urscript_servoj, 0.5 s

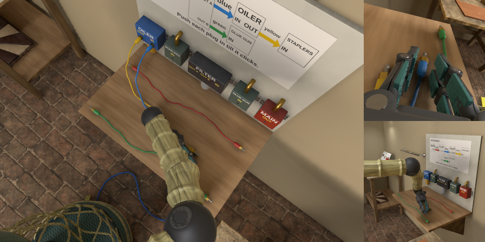R joints 91 -1 50 80 83 108 164, 728 -25 831, 9 -86 -50, -99 -11 1, 30. Torso joints 717. Camera 591 -126 1851, 21 24 -95, 81 -59 3
servoj([1.5831, -0.0194, 0.8678, 1.3941, 1.4405, 1.8925, 2.8710])
rq_move(186)
set_torso([0.717])

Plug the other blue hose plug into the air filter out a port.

servoj([1.6015, -0.0330, 0.8367, 1.3917, 1.4689, 1.8655, 2.8698])
rq_move(255)
